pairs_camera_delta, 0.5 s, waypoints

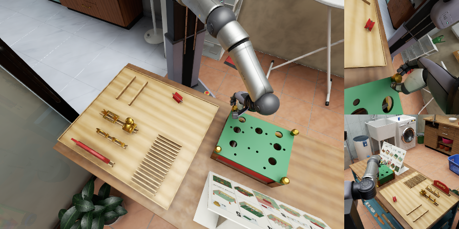R 266 -30 728, 3 48 88, -16 -87 48, 28, tips 13 19 104, 19 59 105, 5 60 106, -9 34 55. Base. Camera 748, -3 -48 -88

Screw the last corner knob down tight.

position x=+1 y=+0 z=+0 rotation rx=+0.3 ry=+4.5 rz=+8.1 grip=-22 thumb thumb_x=+0 thumb_y=+4 thumb_z=-1 index index_x=+0 index_y=-5 index_z=-1 middle middle_x=+0 middle_y=-6 middle_z=-1 ring ring_x=+0 ring_y=+0 ring_z=-1 | base forward=+0 left=+0 turn_left=+0.0
